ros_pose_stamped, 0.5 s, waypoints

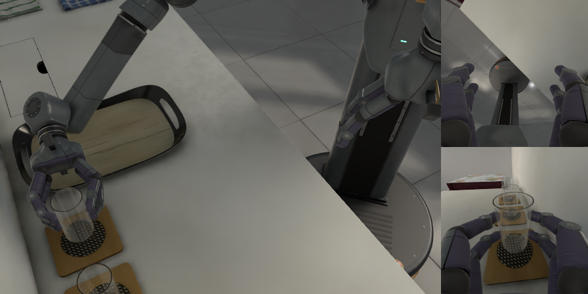R 619 -636 89, 74 62 -25, 64 -77 1, 52, tips 22 -36 175, 22 35 175, -22 36 175, -22 -37 175. L 448 -66 313, 0 0 -100, 0 -100 0, 151, tips 22 88 176, 22 -88 176, -22 -88 176, -22 88 176. Camera 992 -209 828, -64 -19 -74, -29 96 0
right_pose: {position: {x: 0.6187, y: -0.6361, z: 0.0887}, orientation: {x: -0.743, y: -0.272, z: -0.575, w: 0.206}}
right_gripper: {position: 0.0522}
right_thumb: {thumb_x: 0.0222, thumb_y: -0.0361, thumb_z: 0.1750}
right_index: {index_x: 0.0221, index_y: 0.0353, index_z: 0.1750}
right_middle: {middle_x: -0.0221, middle_y: 0.0360, middle_z: 0.1752}
right_ring: {ring_x: -0.0221, ring_y: -0.0368, ring_z: 0.1751}
left_pose: {position: {x: 0.4482, y: -0.0656, z: 0.3131}, orientation: {x: -1.000, y: 0.000, z: 0.000, w: 0.000}}
left_gripper: {position: 0.1513}
left_thumb: {thumb_x: 0.0221, thumb_y: 0.0876, thumb_z: 0.1759}
left_index: {index_x: 0.0221, index_y: -0.0876, index_z: 0.1759}
left_middle: {middle_x: -0.0221, middle_y: -0.0876, middle_z: 0.1759}
left_ring: {ring_x: -0.0221, ring_y: 0.0877, ring_z: 0.1759}

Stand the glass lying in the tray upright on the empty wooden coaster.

right_pose: {position: {x: 0.6194, y: -0.6342, z: 0.0650}, orientation: {x: -0.749, y: -0.272, z: -0.568, w: 0.206}}
right_gripper: {position: 0.0377}
right_thumb: {thumb_x: 0.0221, thumb_y: -0.0083, thumb_z: 0.1655}
right_index: {index_x: 0.0221, index_y: -0.0051, index_z: 0.1586}
right_middle: {middle_x: -0.0221, middle_y: -0.0057, middle_z: 0.1586}
right_ring: {ring_x: -0.0221, ring_y: 0.0045, ring_z: 0.1595}
left_pose: {position: {x: 0.4481, y: -0.0654, z: 0.3132}, orientation: {x: -1.000, y: 0.000, z: 0.000, w: 0.000}}
